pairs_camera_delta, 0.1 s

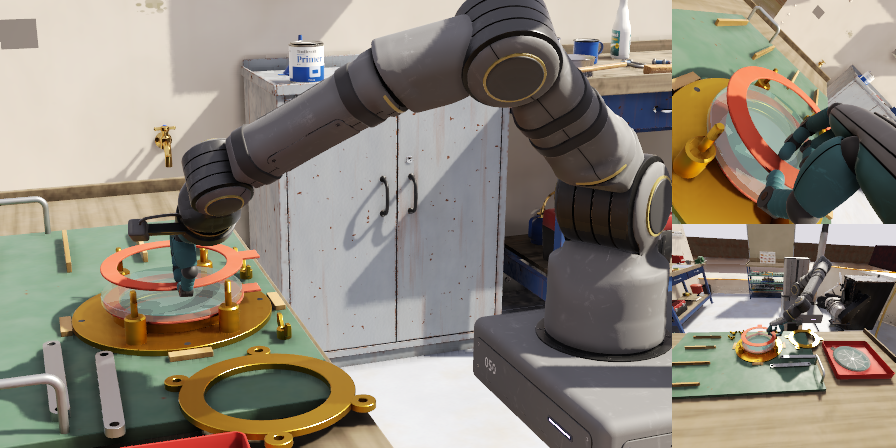R -181 76 1140, -12 90 42, -26 -44 86, 7, tips 15 25 90, 16 52 93, 5 38 53. Base. Camera 476, -1 -96 -29

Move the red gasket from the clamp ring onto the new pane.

position x=+0 y=+6 z=+2 rotation rx=+0.0 ry=+0.0 rz=+0.2 grip=-7 thumb thumb_x=+1 thumb_y=+6 thumb_z=-2 index index_x=+1 index_y=-9 index_z=-6 middle middle_x=+0 middle_y=+0 middle_z=+0 | base forward=+0 left=+0 turn_left=+0.0
